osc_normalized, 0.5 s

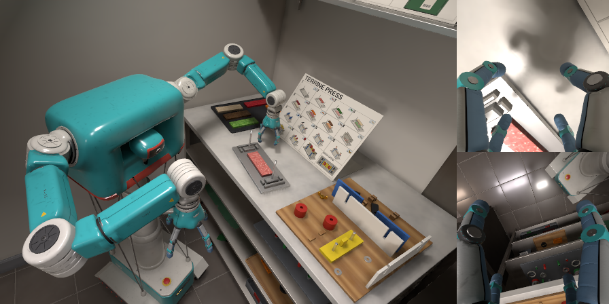R 454 -167 182, 0 0 -100, 0 100 0, 126, tips 0 -73 123, 72 0 123, 0 72 123, -72 0 123. L 344 551 60, 0 0 -100, 40 92 0, 89, tips 0 51 123, 51 0 123, 0 -51 123, -51 0 123. Base. Camera 763 -498 831, -41 67 -62, 82 56 6

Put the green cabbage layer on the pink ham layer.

[0.000, 0.000, 0.000, 0.000, 0.000, 0.000, -1.00, 0.000, 0.000, 0.000, 0.000, 0.000, 0.000, 0.000, 0.000, 0.000, 0.000, 0.000, 0.000, -0.739, 0.420, 0.003, 0.006, 0.014, -0.885, -0.41, 0.000, 0.000, 0.000, 0.000, 0.000, 0.000, 0.000, 0.000, 0.000, 0.000, 0.000, 0.000, 0.000, 0.000, 0.000]
